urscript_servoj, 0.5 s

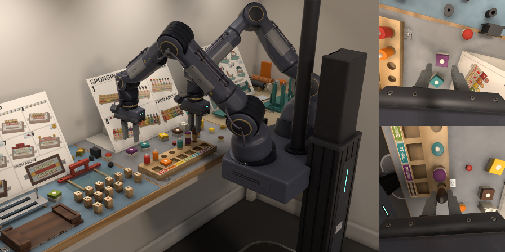R joints -36 53 17 96 -34 55 -16, 350 122 78, 0 0 -100, 100 1 0, 21. L joints 20 31 8 94 -29 54 -78, 477 338 76, 0 -1 -100, 99 14 -1, 40. Torso joints 485. Base. Camera -778 1435 840, 61 -69 -40, -75 -66 1
servoj([-0.6307, 0.9192, 0.3051, 1.6675, -0.5888, 0.9541, -0.2878]) # right
rq_move(207) # right
servoj([0.3502, 0.5489, 0.1376, 1.6472, -0.5143, 0.9351, -1.3591]) # left
rq_move(163) # left
set_torso([0.485])
set_base([0.000, 0.000, 0.0000])

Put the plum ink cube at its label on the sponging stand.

servoj([-0.6254, 0.9528, 0.2870, 1.6873, -0.6105, 0.8898, -0.2743]) # right
rq_move(255) # right
servoj([0.3582, 0.6318, 0.1060, 1.6704, -0.5568, 0.8223, -1.3276]) # left
set_base([0.000, 0.000, 0.0002])
